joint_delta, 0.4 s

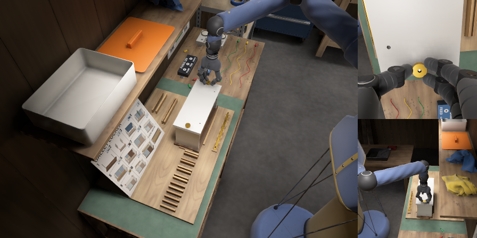R joints 100 60 -110 100 -78 3 147, 736 -486 235, 0 0 -100, 95 -32 0, 16, tips 0 -19 177, 15 20 178, -15 20 178. Torso joints 898. Base. Camera 660 635 1332, 14 -59 -79, -98 -21 -1

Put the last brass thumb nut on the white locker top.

R520495466500517505263512t500492500i500506500m500506500 T502 B500500500
